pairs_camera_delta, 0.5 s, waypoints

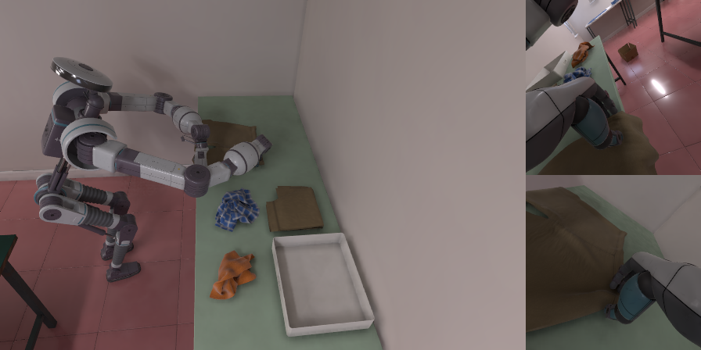R -33 -83 2049, -6 72 69, 5 -69 72, 38, tips 22 30 153, 30 88 154, 6 88 154. L -348 9 1925, -7 73 68, -21 -68 70, 39, tips 21 -26 153, 30 -86 155, 6 -86 154. Base. Camera 1371, 6 -72 -69

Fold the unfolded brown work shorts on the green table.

R: position x=+0 y=+3 z=+4 rotation rx=-0.5 ry=-0.1 rz=+0.1 grip=-13 thumb thumb_x=+0 thumb_y=+6 thumb_z=+0 index index_x=+0 index_y=-8 index_z=+1 middle middle_x=+0 middle_y=-7 middle_z=+1 | L: position x=-1 y=+0 z=+5 rotation rx=-0.3 ry=-0.1 rz=+0.0 grip=-15 thumb thumb_x=+0 thumb_y=-9 thumb_z=+0 index index_x=+0 index_y=+8 index_z=+0 middle middle_x=+0 middle_y=+7 middle_z=+0 | base forward=+0 left=+0 turn_left=+0.0
